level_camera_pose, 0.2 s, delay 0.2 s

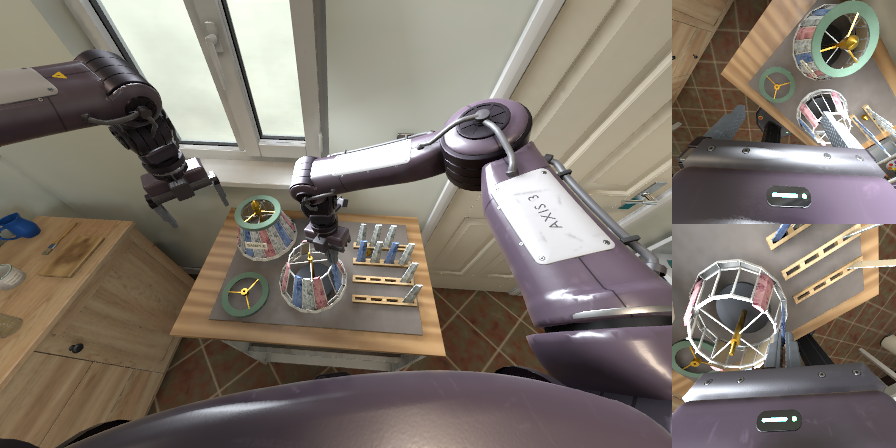R -8 569 326, 14 98 -16, 88 -19 -44, 4. L -331 407 365, 0 100 0, 81 0 58, 110. Base. Camera 807, 0 78 62, 100 0 0
R498642332514598484588481456004 L417602341500600500581500558110 B500500500

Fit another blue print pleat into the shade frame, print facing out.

R499647331514598484588481456000
